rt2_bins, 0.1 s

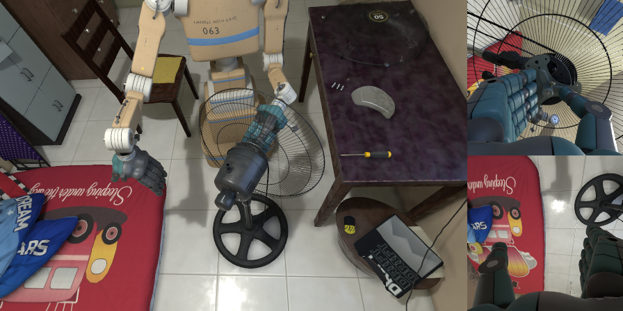R 663 -428 767, 4 -17 -98, 20 97 -15, 156, tips 0 -96 181, 43 93 184, 14 93 184, -14 93 184, -43 93 184. L 626 60 844, 80 -60 -6, 27 27 93, 45, tips 0 42 180, 43 -28 183, 14 -28 183, -14 -28 183, -43 -28 183. Camera 1179 -23 1695, -52 -1 -86, 12 99 -9

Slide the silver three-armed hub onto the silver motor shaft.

0 128 128 128 128 128 128 0 128 128 128 128 128 128 128 128 128 128 128 128 128 128 128 127 129 127 131 126 128 141 128 136 127 128 122 128 128 122 128 128 122 128 128 122 128
